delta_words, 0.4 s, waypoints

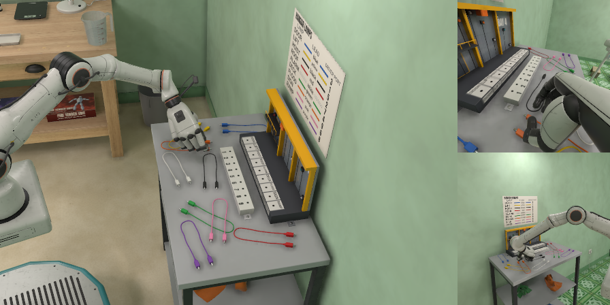R -39 1204 1441, 47 88 10, 21 0 -98, 10, tips 24 44 154, 25 89 156, 9 62 105, -14 58 94, -30 56 85. Base. Camera 2033, 3 65 76, 100 -4 0

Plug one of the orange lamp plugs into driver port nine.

R right 7 down 23 near 3 tipaway 0 open 1t500500500i500499500m500500501r500500500l500500500
